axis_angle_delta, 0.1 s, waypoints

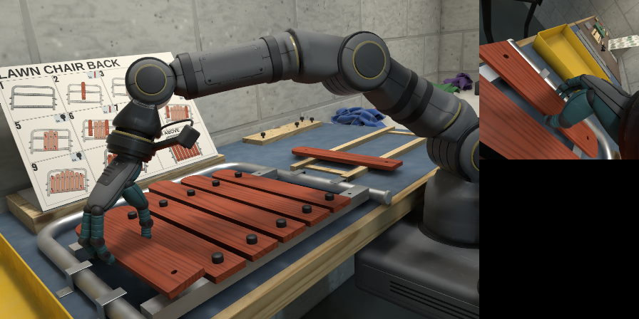R 298 536 55, 0 -13 -99, -1 99 -13, 45, tips 13 11 104, 20 69 105, 5 69 105. Base. Camera -164 724 289, 73 -63 -27, -67 -73 -10

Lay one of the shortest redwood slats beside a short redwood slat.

position: 0.1 -0.1 -0.8; rotation: -0.40 -0.87 0.30 1.4; gripper: 3.1; thumb: 0.0 1.4 -0.2; index: -0.1 -0.7 -0.1; middle: 0.0 -0.8 -0.2
base: 0.0 0.1 0.0
